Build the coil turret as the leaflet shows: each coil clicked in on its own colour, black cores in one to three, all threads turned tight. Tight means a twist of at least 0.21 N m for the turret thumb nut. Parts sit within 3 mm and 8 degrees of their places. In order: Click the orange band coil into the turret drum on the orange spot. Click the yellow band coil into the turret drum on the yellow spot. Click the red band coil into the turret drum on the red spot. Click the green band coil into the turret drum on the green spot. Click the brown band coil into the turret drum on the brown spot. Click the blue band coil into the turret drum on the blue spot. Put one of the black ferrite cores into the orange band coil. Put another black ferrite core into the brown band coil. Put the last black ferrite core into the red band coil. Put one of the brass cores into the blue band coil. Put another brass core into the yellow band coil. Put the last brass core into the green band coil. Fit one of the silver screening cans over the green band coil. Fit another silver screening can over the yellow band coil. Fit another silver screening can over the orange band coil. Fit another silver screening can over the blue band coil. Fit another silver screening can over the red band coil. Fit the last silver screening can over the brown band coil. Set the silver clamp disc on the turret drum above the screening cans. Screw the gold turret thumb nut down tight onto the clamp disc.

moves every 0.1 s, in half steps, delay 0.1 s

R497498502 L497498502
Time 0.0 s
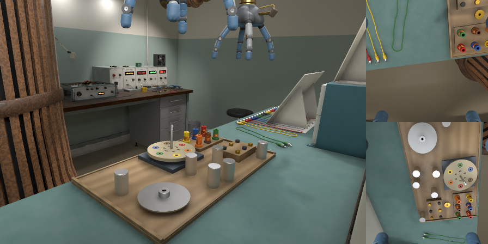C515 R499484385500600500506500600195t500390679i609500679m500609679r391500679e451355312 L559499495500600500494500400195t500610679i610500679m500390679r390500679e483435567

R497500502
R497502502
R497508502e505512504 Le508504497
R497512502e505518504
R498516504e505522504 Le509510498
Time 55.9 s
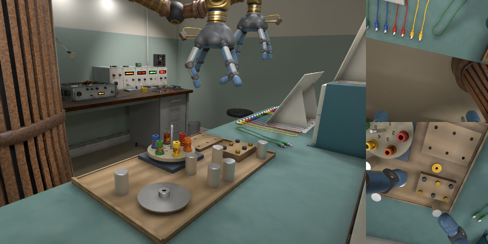C515 R527522448499600499594501535064t500451679i646500657m500535666r356500660e493420355 L577499538500600500531500405195t500610679i610500679m500390679r390500679e488447591

R537558473500508497500t500511489m500497499
R530564474500506497500t500512488m500497500
R521568478500504497500t500510493m500499500e499542508
R512570483t500508498i497500503m500489494r500500499e500542513
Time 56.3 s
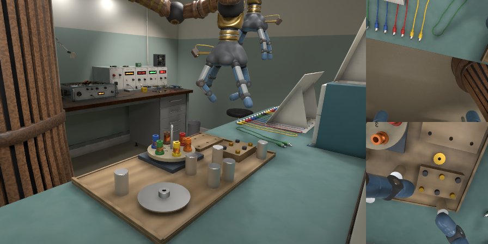C515 R535536443499600500596501530044t500466666i646500657m500530663r356500660e492428355 L577499538500600500531500405195t500610679i610500679m500390679r390500679e488447591

R507572489500502497500t500495503i500501500m500499500r498500498e499546516
R503572490t500498498e499544516
R501570494t500500497i501500499
R499566496m500502501
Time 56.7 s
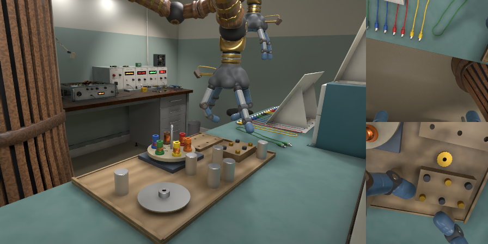C515 R537553441500600500596500528041t500467665i644500659m500527662r358500661e492437357 L577499538500600500531500405195t500610679i610500679m500390679r390500679e488447591

R498552497t500503499
R496536498t500502500r495500496
R499526498e502518516
R497522500500500500500r497500497e503512513
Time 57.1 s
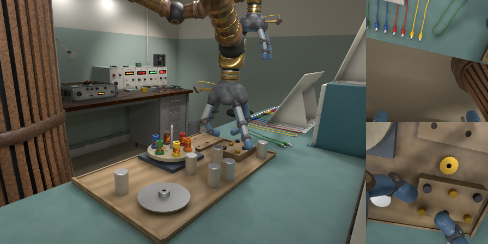C515 R537563441500600500596500528038t500471663i644500659m500529663r356500659e491445359 L577499538500600500531500405195t500610679i610500679m500390679r390500679e488447591

R497512500
R496504498
hold
hold
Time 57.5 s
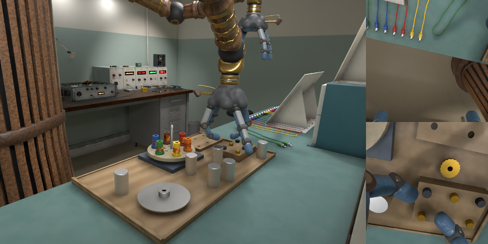C515 R537566441500600499596500528038t500471663i645500659m500529663r354500657e491446361 L577499538500600500531500405195t500610679i610500679m500390679r390500679e488448591

hold
hold
R499498498
hold
R499496498
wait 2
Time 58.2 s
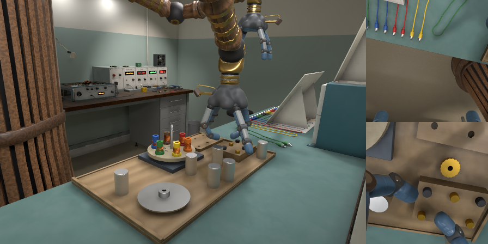C515 R538566441500600500596500528038t500471663i645500659m500529663r354500657e491446361 L577499538500600500531500405195t500610679i610500679m500390679r390500679e488448591

hold
R497522500t500505500m500495500
R497542500
R496542498t500505500m500495500
R499528498t500505500m500495500
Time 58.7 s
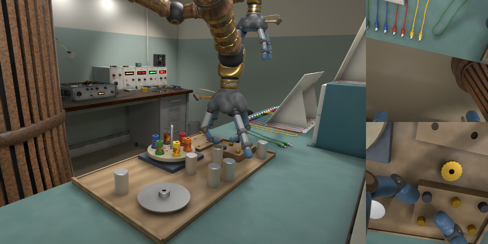C515 R537571441499600499596501528031t500475663i645500659m500526663r354500657e490450362 L577499538500600500531500405195t500610679i610500679m500390679r390500679e488448591

R499514498t500505500m500495500
R498504497t500505500m500495500
Rt500505500m500495500e503498508
Rt500505500m500495500
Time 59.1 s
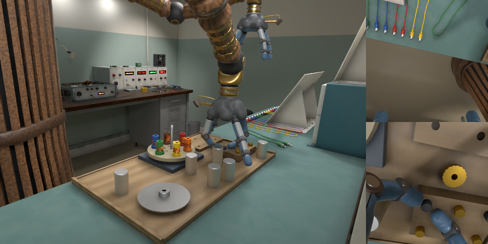C515 R538575441500600499596500528020t500480663i645500659m500520663r354500657e490452363 L577499538500600500531500405195t500610679i610500679m500390679r390500679e488448591

Rt500505500m500495500
Rt500505500m500494500
Rt500501499i501500499m500498499
Rt500503497i499500501m500495496r504500504
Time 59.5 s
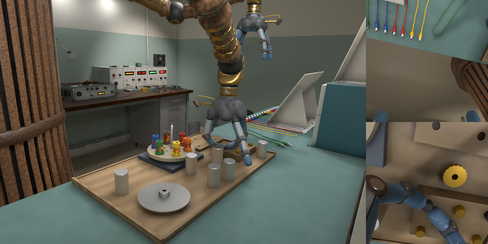C515 R538575440500600500596500528011t500485664i645500659m500516664r354500657e490452363 L577499538500600500531500405195t500610679i610500679m500390679r390500679e488447591

R497500500t500505495i495500504m500492493r507500506
R497494500t500506495i491500507m500491493r507500506
R497486500t500506496i491500507r508500506
R499480498i492500506r508500506
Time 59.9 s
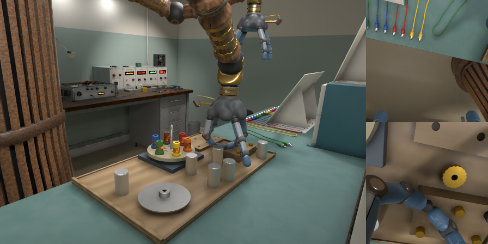C515 R537574441500600500596500528010t500485663i640500663m500515662r359500662e490452363 L577499538500600500531500405195t500610679i610500679m500390679r390500679e488447591

R498476497i492500505m500492495r508500506
R498474497i492500505r508500505
R496472498i492500505r508500505
R484468495i492500505r508500505e501480489
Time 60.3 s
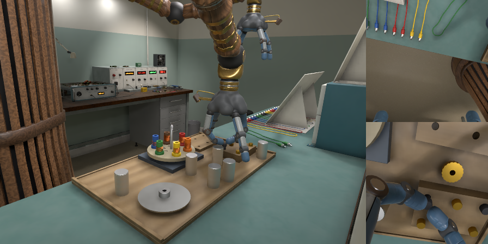C515 R537570440500600500596500528008t500486662i629500670m500514662r368500669e490449362 L577499538500600500531500405195t500610679i610500679m500390679r390500679e488447591

R469464489i493500504r508500505e497476477
R447460481r508500504e488474461
R429456471e481470449
R417456468i497500501e475472446
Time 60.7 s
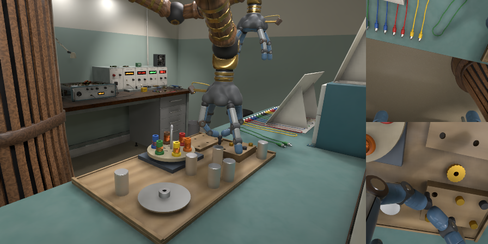C515 R531562438500600500596500528008t500486663i621500675m500514662r378500674e489443355 L577499538500600500531500405195t500610679i610500679m500390679r390500679e488448591

R414460468r504500501e473478450
R421468470e474478454
R435474475i497500501r503500501
R452486484
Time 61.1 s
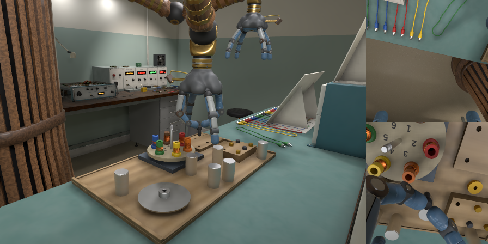C515 R514553432501600500596499528008t500486663i618500676m500514662r384500676e483437343 L577499538500600500531500405195t500610679i610500679m500390679r390500679e488447591

R470494491
R486498495
R496500498
R497500500
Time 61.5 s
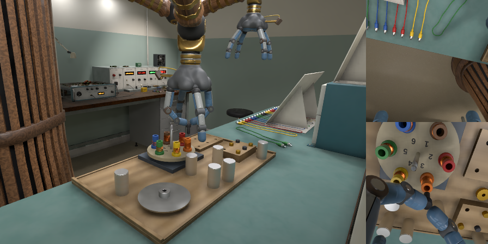C515 R507552429500600500596500528008t500486663i616500677m500514662r385500677e480436339 L577499538500600500531500405195t500610679i610500679m500390679r390500679e488447591

hold
hold
R497506500
R496512501
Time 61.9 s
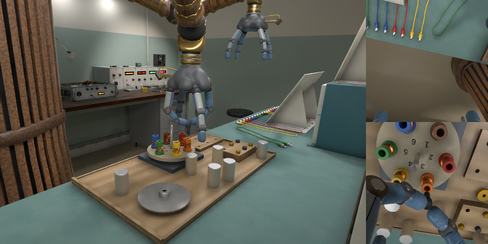C515 R507552429500600500596500528008t500486663i616500677m500514662r385500677e480436339 L577499538500600500531500405195t500610679i610500679m500390679r390500679e488447591

R496516501
R497518500
R497520500
R498522497
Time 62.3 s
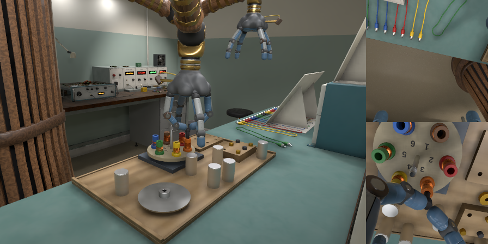C515 R506556430500600500596501528008t500486663i616500677m500514662r385500677e480439340 L577499538500600500531500405195t500610679i610500679m500390679r390500679e488447591

R498522497e503510508
R499518498
R499510498
R497502500
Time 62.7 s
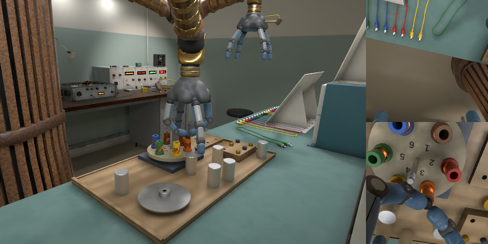C515 R507560429500600499596500528008t500486663i616500677m500514662r385500677e480441341 L577499538500600500531500405195t500610679i610500679m500390679r390500679e488448591

hold
hold
Rt500504497m500494496
R497496500t500501499m500498499
R497492500t500499500m500501500
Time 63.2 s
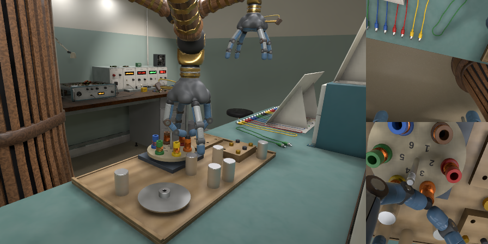C515 R506561429500600500596500528008t500486663i616500677m500514662r385500677e480442341 L577499538500600500531500405195t500610679i610500679m500390679r390500679e488448591

R500488500t500498500m500502500
R509482498500502500500t500497500m500503500
R524478499t500494500i511500494m500506500r489500494
R551484503500504500500t500489500i519500489m500511500r483500491
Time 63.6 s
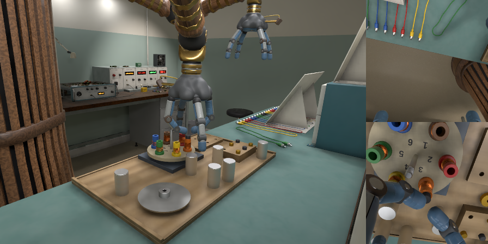C515 R508558429500600500596500528012t500484663i616500677m500516662r385500677e480440341 L577499538500600500531500405195t500610679i610500679m500390679r390500679e488448591

R574494513500506500500t500488500i520500488m500512500r478500487e526496533
R587504524500508500500i519500488m500509501r482500488e534504550
R593508534499510498500i513500491r486500490e535516561
R587514544499510498500i509500493e535526571
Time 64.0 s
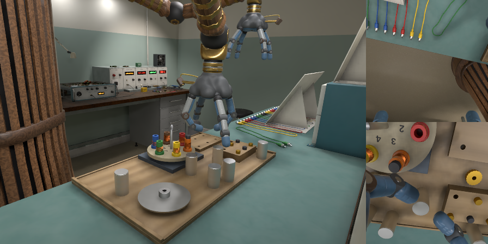C515 R523557432499600500597501524035t500472663i636500665m500527662r364500665e485439347 L577499538500600500531500405195t500610679i610500679m500390679r390500679e488447591

R582518553500510497500r494500496e536528579
R575520561500508497500e534528585
R567520567500508497500i503500497r499500499e531530592
R554520567500508497500e525526587
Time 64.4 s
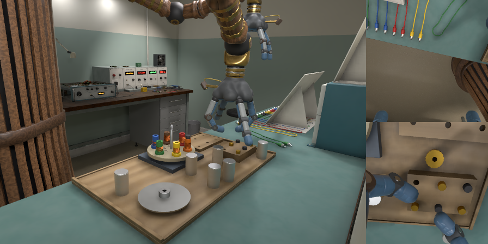C515 R543561446499600499599501516038t500471662i643500660m500528663r355500658e493445364 L577499538500600500531500405195t500610679i610500679m500390679r390500679e488447591

R541520559500506497500r498500498e519526579
R526516543500504497500e510520558
R511510524
R502504509
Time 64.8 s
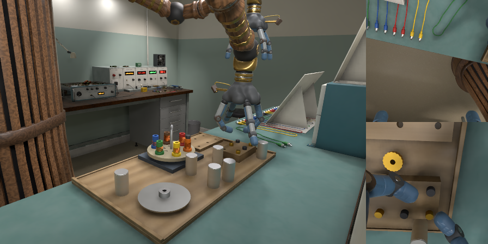C515 R552565457499600499599501511038t500471662i644500660m500528663r357500660e497449380 L577499539500600500531500405195t500610679i610500679m500390679r390500679e488448591

hold
hold
hold
R499520498t500503500i502500498m500497500
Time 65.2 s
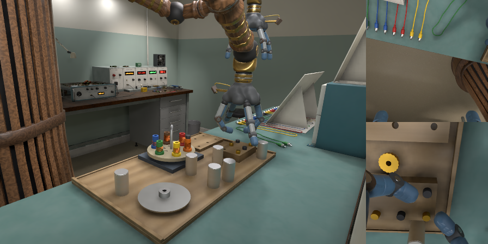C515 R552566458500600499599500512038t500471662i644500660m500528663r356500660e497450381 L577499538500600500531500405195t500610679i610500679m500390679r390500679e488447591

R500542497t500505500m500495500
R499542496
R498528497t500504500i503500497m500495500
R496514498t500504500m500495500
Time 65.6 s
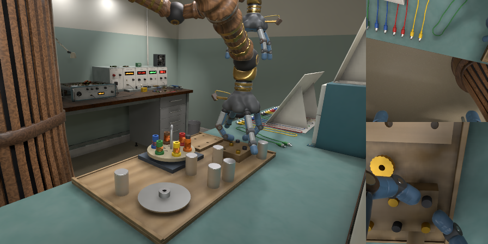C515 R553574458499600499599501512029t500475662i642500661m500524663r356500660e496455384 L577499539500600500531500405195t500610679i610500679m500390679r390500679e488448591

Rt500504500m500495500
Rt500504500m500495500
Rt500504500m500495500r498500498
Rt500504500m500495500
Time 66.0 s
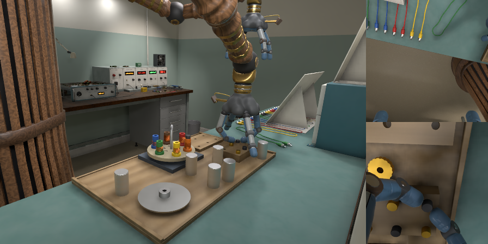C515 R553575458500600499599500512019t500480662i642500661m500518663r356500660e496456384 L577499538500600500531500405195t500610679i610500679m500390679r390500679e488448591

Rt500505501m500495500
Rt500505501m500495500r497500497
Rt500500499m500498498
Rt500502497i502500498m500495496r499500499
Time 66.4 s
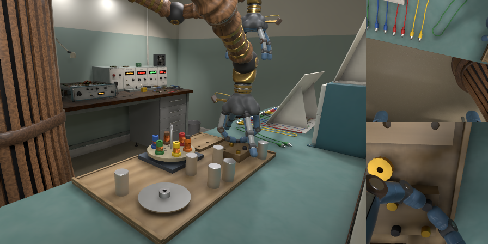C515 R553575458500600499599500512011t500484664i642500661m500515664r357500661e496456384 L577499538500600500531500405195t500610679i610500679m500390679r390500679e488447591

Rt500504495i498500502m500491493r503500502
Ri494500505r507500505
Rt500506496i492500506r508500506
Ri492500506r505500504
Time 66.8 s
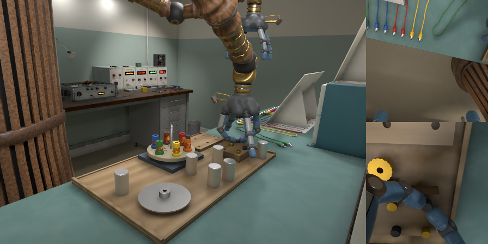C515 R553575458500600499599500512010t500484662i638500664m500513662r366500668e496456384 L577499538500600500531500405195t500610679i610500679m500390679r390500679e488448591

R499492498i493500505r502500501
R499486498i494500504e505492506
R496480498e505488504
R496476498i497500502r504500502e503490500
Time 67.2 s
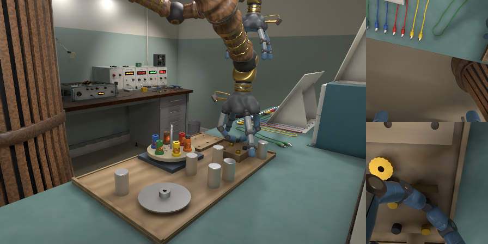C515 R553573458500600499599500512010t500484662i630500670m500514662r371500671e496455384 L577499538500600500531500405195t500610679i610500679m500390679r390500679e488448591

R499474498i497500502r506500504e503490500
R496472498r507500504
R484470495500492500500
R468472492500484500500
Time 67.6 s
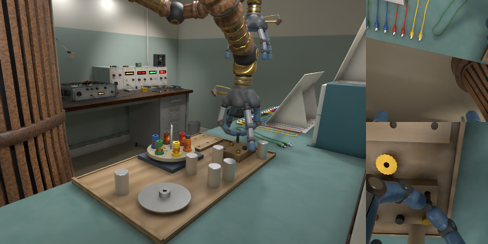C515 R552568458500600499599500512010t500484662i627500673m500514662r376500674e497451382 L577499538500600500531500405195t500610679i610500679m500390679r390500679e488447591

R449472487501474502500m501492495r502500501
R436472484501468502500e496478462
R434474483500464500500e497470464
R432476484500462500500
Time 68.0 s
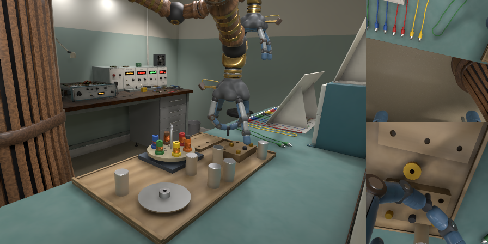C515 R541562455500600500595500533010t500484662i626500673m500514662r379500675e496446373 L577499538500600500531500405195t500610679i610500679m500390679r390500679e488447591

R431476486500462503500
R429478484500464503500
R431478483500464500500e495476474
R431480483500462500500e495472474
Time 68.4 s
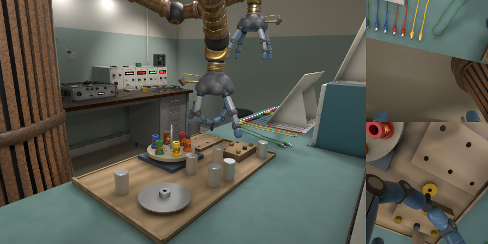C515 R528557453500600500583500555010t500484662i626500673m500514662r379500675e494441365 L577499538500600500531500405195t500610679i610500679m500390679r390500679e488448591

R431480483500462503500e494476477
R432482484500464503500e494482479
R432482484498464501500e495480481
R432484484498464501500e497478487
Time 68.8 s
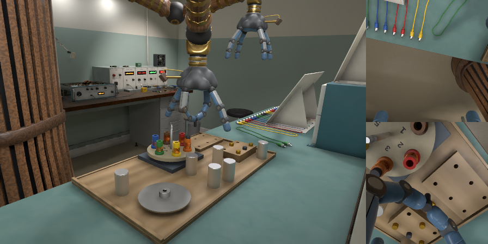C515 R511553449501600500561500579010t500484662i626500673m500514662r379500675e493435358 L577499538500600500531500405195t500610679i610500679m500390679r390500679e488447591

R431486483500464503500e496478485
R431488483501464502500e496480488
R435494485500466500500
R445498487500470500500
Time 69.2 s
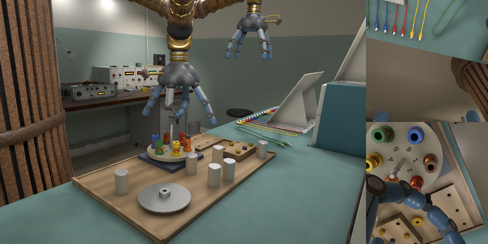C515 R497550445501600500537500593010t500484662i626500673m500514663r379500675e492430354 L577499538500600500531500405195t500610679i610500679m500390679r390500679e488447591

R461506490500480503500
R478510494500488503500
R490508497
R496502498
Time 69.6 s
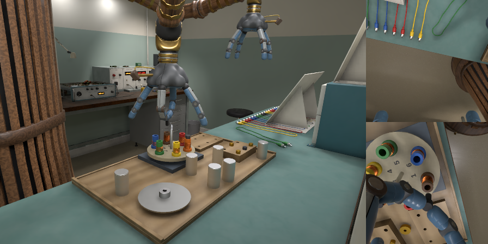C515 R490552444500600500523500597009t500485662i626500673m501514663r379500675e491429353 L577499538500600500531500405195t500610679i610500679m500390679r390500679e488447591

hold
hold
R498508497
R496516495m499492495r501500500
R496520495
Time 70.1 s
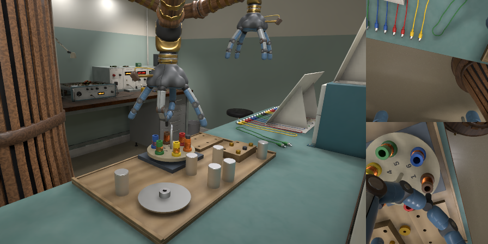C515 R490552444500600500524500597009t500485662i626500673m501514663r379500675e491430354 L577499538500600500531500405195t500610679i610500679m500390679r390500679e488447591

R498520497
R497524500r503500501
R498526501
R497522502r504500501e504512512
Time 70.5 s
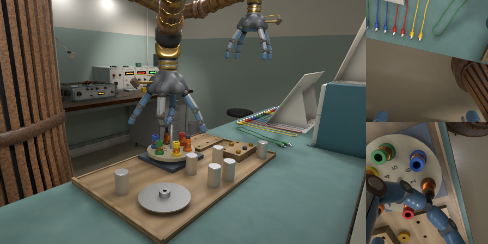C515 R489558443499600500524500597009t500485662i626500673m500514663r381500676e491434354 L577499538500600500531500405195t500610679i610500679m500390679r390500679e488447591

R497516502
R498510501
hold
R496498498
